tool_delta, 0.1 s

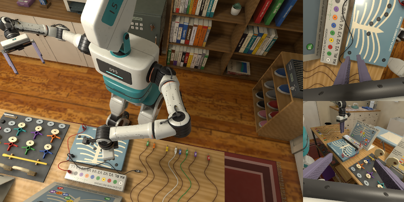R -630 793 711, 50 44 -75, -83 0 -56, 128. L -181 988 299, -3 100 0, -18 0 98, 20. Base. Camera 1145, 2 84 53, 100 -2 0

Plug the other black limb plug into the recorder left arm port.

R500500500 L472484511501483507500 B500500500
